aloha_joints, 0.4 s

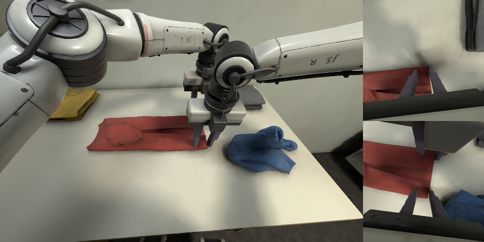R joints 116 25 -109 112 -75 70 -105, 405 -51 24, 9 8 -99, 11 -99 -7, 38. L joints 109 -12 -120 47 -53 85 57, 525 -39 23, -6 7 -100, 11 -99 -7, 36. Torso joints 207. Base. Head 3 46. Camera 151 4 377, 70 3 -72, 5 -100 0
[1.903, -0.203, -2.093, 0.820, -0.923, 1.491, 0.989, 0.28, 2.023, 0.442, -1.903, 1.955, -1.313, 1.215, -1.824, 0.30, 0.207, 0.000, 0.000, 0.000, 0.050, 0.798]

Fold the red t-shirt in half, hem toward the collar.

[1.888, -0.202, -2.099, 0.826, -0.931, 1.473, 0.994, 0.28, 2.006, 0.440, -1.916, 1.960, -1.337, 1.200, -1.814, 0.27, 0.207, 0.000, 0.000, 0.000, 0.049, 0.798]
